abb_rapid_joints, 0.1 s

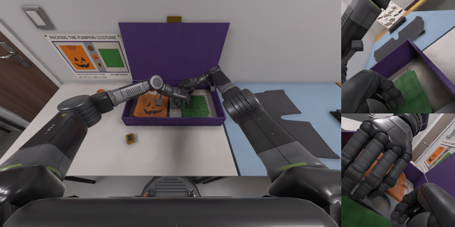R joints 72 6 -42 12 100 -82 -99, 613 -80 846, 0 35 -94, 0 94 35, 15, tips 15 32 125, 21 62 126, 4 62 126, -13 62 122, -28 64 109. L joints 71 18 -83 71 113 -45 -57, 504 -77 860, 0 -28 -96, -1 96 -28, 15, tips 15 -32 125, 21 -62 125, 4 -62 125, -13 -62 122, -28 -64 109. Torso joints 293. Base. Head 0 52. Camera 89 0 1374, 58 0 -81, 0 -100 0
T_ROB_R: MoveAbsJ [71.5,6.0,-41.9,12.2,100.1,-82.0,-98.7], vmax, fine, tool0;
T_ROB_R: g_MoveTo 14.7;
T_ROB_R: Set_thumb [15.2,32.0,124.8];
T_ROB_R: Set_index [20.5,61.7,125.7];
T_ROB_R: Set_middle [4.0,61.8,125.6];
T_ROB_R: Set_ring [-12.6,61.8,121.7];
T_ROB_R: Set_little [-27.7,63.9,109.4];
T_ROB_L: MoveAbsJ [71.2,18.0,-83.0,71.0,113.1,-45.4,-56.6], vmax, fine, tool0;
T_ROB_L: g_MoveTo 15.0;
T_ROB_L: Set_thumb [15.0,-31.8,124.6];
T_ROB_L: Set_index [21.3,-61.8,125.5];
T_ROB_L: Set_middle [4.1,-61.8,125.3];
T_ROB_L: Set_ring [-12.8,-62.2,121.5];
T_ROB_L: Set_little [-27.6,-64.1,109.4];
Set_torso [292.9];
Set_base [0.0,0.0,0.0];
Set_head [-0.1,51.9];

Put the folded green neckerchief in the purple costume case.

T_ROB_R: MoveAbsJ [68.6,9.3,-43.0,25.0,100.4,-80.5,-90.4], vmax, fine, tool0;
T_ROB_R: g_MoveTo 17.5;
T_ROB_R: Set_thumb [15.2,30.2,124.8];
T_ROB_R: Set_index [20.5,62.7,125.7];
T_ROB_R: Set_middle [4.0,62.8,125.6];
T_ROB_R: Set_ring [-12.6,63.6,121.7];
T_ROB_R: Set_little [-27.7,65.9,109.4];
T_ROB_L: MoveAbsJ [74.7,20.3,-85.4,74.9,112.5,-45.4,-52.0], vmax, fine, tool0;
T_ROB_L: g_MoveTo 18.7;
T_ROB_L: Set_thumb [15.0,-29.9,124.6];
T_ROB_L: Set_index [21.3,-63.6,125.5];
T_ROB_L: Set_middle [4.1,-63.6,125.3];
T_ROB_L: Set_ring [-12.8,-65.0,121.5];
T_ROB_L: Set_little [-27.6,-66.6,109.3];
Set_base [-0.2,0.0,0.0];
Set_head [0.0,51.9];
